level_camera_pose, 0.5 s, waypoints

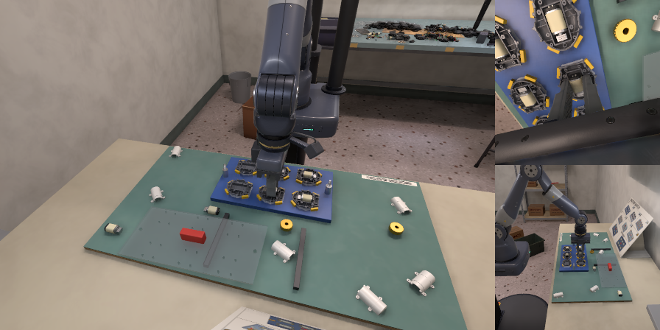R 46 426 438, 0 100 0, -27 0 -96, 17. Base. Camera 476, -2 63 77, 100 3 0
R512607360500600500473500404017 B500500500

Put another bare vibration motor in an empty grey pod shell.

R511607360501600500473500404000
